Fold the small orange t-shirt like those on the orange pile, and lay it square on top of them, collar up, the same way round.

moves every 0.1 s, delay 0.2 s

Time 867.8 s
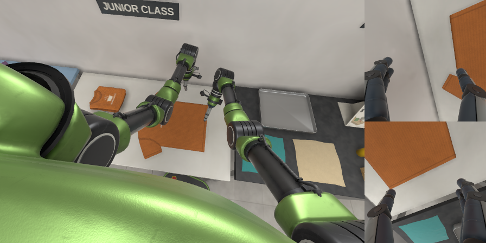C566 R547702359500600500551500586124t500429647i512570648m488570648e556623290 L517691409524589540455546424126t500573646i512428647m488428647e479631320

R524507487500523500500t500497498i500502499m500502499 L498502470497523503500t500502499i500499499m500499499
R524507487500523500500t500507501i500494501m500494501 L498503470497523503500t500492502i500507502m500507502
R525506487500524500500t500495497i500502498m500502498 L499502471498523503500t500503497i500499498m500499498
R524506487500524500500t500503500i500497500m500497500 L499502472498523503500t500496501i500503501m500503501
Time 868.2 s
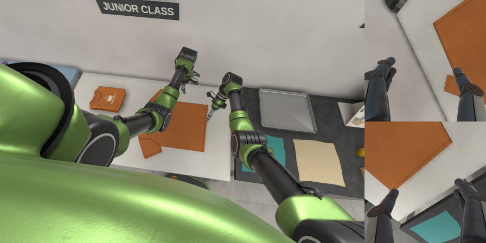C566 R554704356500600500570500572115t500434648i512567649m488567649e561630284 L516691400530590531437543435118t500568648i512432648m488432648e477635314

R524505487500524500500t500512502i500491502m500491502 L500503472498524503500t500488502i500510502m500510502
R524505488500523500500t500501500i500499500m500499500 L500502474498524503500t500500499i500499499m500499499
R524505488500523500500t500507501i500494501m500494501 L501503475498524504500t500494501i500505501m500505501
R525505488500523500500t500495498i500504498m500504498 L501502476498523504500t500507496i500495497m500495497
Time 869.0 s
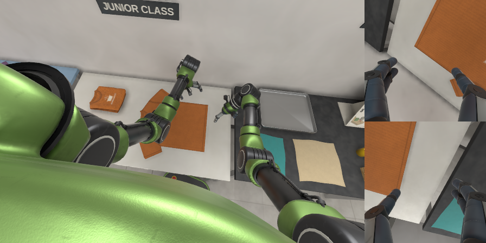C566 R569708349500600499596500527102t500441648i512561648m488561648e568639270 L516694383533594510410535474109t500563647i512436648m488436648e475641305

R524501488500523500500t500500499i500500499m500500499 L503502482500524503500t500506498i500498498m500498498
R524500488500524500500t500511500i500491500m500491500 L504503483500524503500t500497500i500502500m500502500
R524500488500524500500t500500499i500500499m500500499 L505503484500523504500t500488500i500508501m500508501
R524499488500524500500t500504500i500497500m500497500 L505502484501523504500t500500499i500500499m500500499
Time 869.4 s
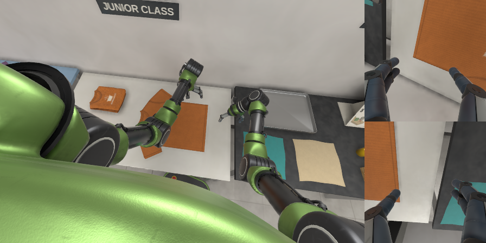C566 R577709345500600500600500501103t500440646i512560647m488560647e570642264 L517695377531595500405531499102t500559647i512440648m488440648e475643302

R524499489500523500500t500493498i500504499m500504499 L506502486501523504500t500493500i500507500m500507500
R524498488500523499500t500497499i500501499m500501499 L505503487501524503500t500507498i500498498m500498498
R524497489500523499500 L506503488501524503500t500500499i500499499m500499499
R524496489500524499500t500501500 L506503489502524503500t500504499
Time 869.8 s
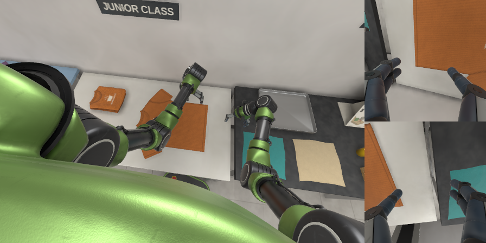C566 R585709342499600500597501475097t500443646i512557647m488557647e571645257 L519696373526596493407527524092t500554647i512445648m488445648e476644298

R524496489500524500500t500503500i500498500m500498500 L507502490502523504500i500500499m500500499
R524495489500524500500t500501500 L508502491502523504500t500501500
R524495488500523500500t500502500i500497500m500497500 L508502492502523503500t500498500i500501500m500501500
R524494489500524499500i500498500m500499500 L508503493502524503500t500493500i500504501m500504501
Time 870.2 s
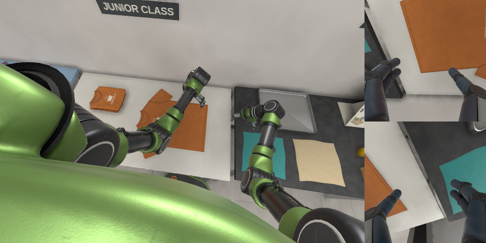C566 R593708338500600499587500450097t500443646i512557646m488557646e571647252 L521697369520597489415523548096t500557646i512443647m488443647e476645296

R524494489500524499500t500503500i500498500m500498500 L508503494503524502500t500499500i500503501m500503501
R524494489500524499500t500501500 L509503495503524502500t500494500i500508500m500508500
R524493489501523500500t500503500i500497500m500497500 L509502495503523502500t500499500i500501500m500501500
R524493489501523500500t500507501i500493501m500494501 L509502495503523502500t500494500i500503500m500503500
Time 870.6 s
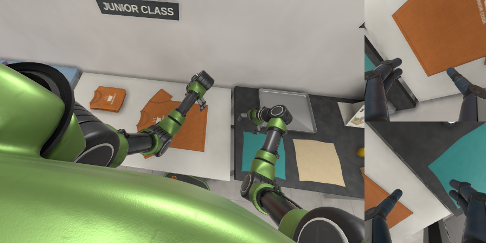C566 R601706335500600499571500429093t500445645i512555646m488555646e571648248 L523698367513598487430519569089t500553646i512446647m488446647e477645293

R524492489500523500500t500504500i500497500m500497500 L509502495504523502500t500502500i500499500m500499500
R524492489500524499500t500509500i500493500m500493500 L509503495504524502500t500501500
R524493489500524499500t500501500i500499500m500499500 L509503495504524502500i500501500m500501500
R523495489500524499500t500499500m500499500 L509503495503523501500i500500499m500500499
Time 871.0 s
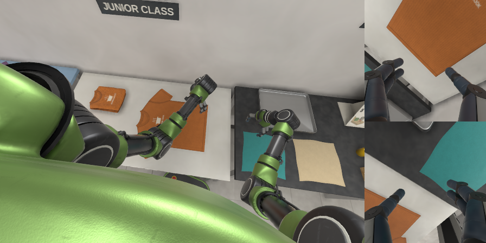C566 R609704332499600500550500413084t500450646i512550647m488551647e571649244 L526699366507599487450514586084t500550646i512449647m488449647e477646291

R523496489500523500500 L509502495504523501500t500498500i500501500m500501500
R524498489500523500500t500499500i500499500m500499500 L508502496504523500500t500490500i500507500m500507500
R524499490500523500500t500503500i500498500m500498500 L508503495504524500500t500499500i500502500m500502500
R524500489500524499500t500507500i500495500m500495500 L508503495504524500500t500491500i500509500m500509500
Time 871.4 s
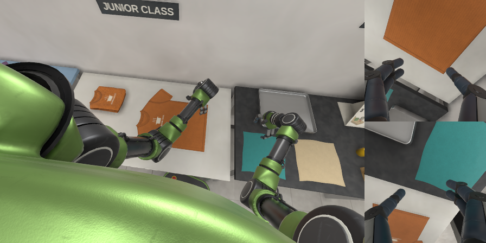C566 R616702329499600500526500403082t500450646i512549647m488549647e571650241 L529700365502599490474510596084t500551646i512450647m488450647e476647289

R524500489500524499500t500503500i500498500m500497500 L509503495504524500500t500502500i500501500m500501500
R523500489500524499500t500509499i500492500m500492500 L509502495504523500500t500500499
R523499490500523499500t500498500i500499500m500499500 L508502495504522499500
R521499490500522500500t500498500 L507502495503521499500i500500499m500500499
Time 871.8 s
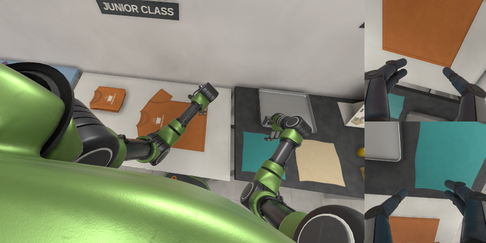C566 R624703325499600500499500400074t500455646i512546647m488546647e571650240 L532701364500600494501506600072t500545646i512456647m488456647e474648286

R519499491500519500500t500496500 L507502496503520499500i500501500m500501500
R517500492500517500500t500499500i500501500m500501500 L506502497503517499500t500499500
R514500493500514499500 L505502497502514499500
R512500494500512499500 L503501497502512499500
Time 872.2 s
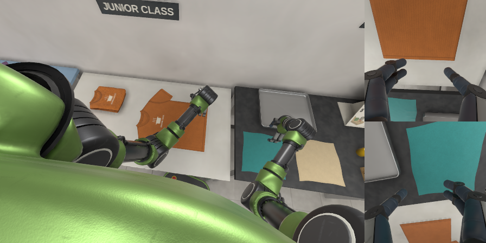C566 R631703322499600500476500403073t500454646i512544647m488544647e571650239 L535702363499600498524502597074t500547645i512455646m488455646e472649284

R508499496500509499500 L502500498501509499500
R505499497500506500500 L501500498501506499500
R503499498
hold
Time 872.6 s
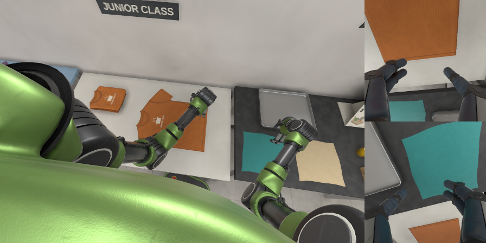C566 R635703321500600500463500407073t500454646i512544647m488544647e572650239 L536702362500600500536500593073t500546645i512456647m488456647e471649282

L499499499500501500500
R499499499
hold
hold
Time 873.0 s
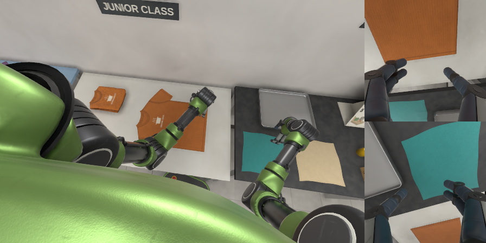C566 R636703321499600500462500408073t500454646i512544647m488544647e572650239 L537702362500600500538500592073t500546645i512456647m488456647e471649282

hold
hold
R498499499
R498498499 L499499499
hold
hold
R499499499
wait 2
B500501501
B500507504
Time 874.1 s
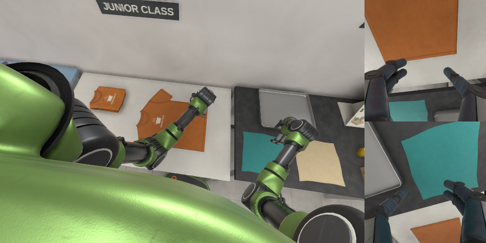C566 R636702320499600500462500408073t500454646i512544647m488544647e572650239 L537702362500600500538500592073t500546645i512456647m488456647e471649282

B501518509
B502531516
B502543522
B502553527
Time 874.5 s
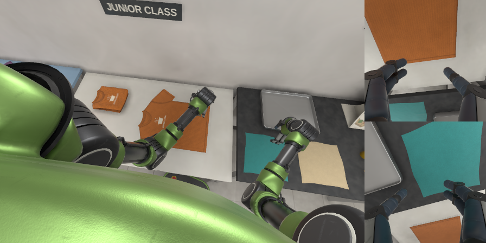C566 R633703322499600501462500407073t500454646i512544647m488544647e569650240 L533702363499600500538500593073t500546645i512456647m488456647e469650283

B502560531
B502564533
B502565534
B502564534
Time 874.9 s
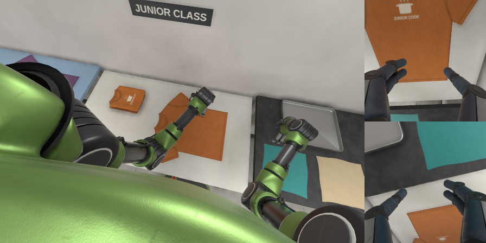C566 R624705324499600500463500407073t500454646i512544647m488544647e565653239 L524705363500600500537500593073t500546645i512456647m488456647e464652281

B502561532
B502555529
B502547525
B501537520
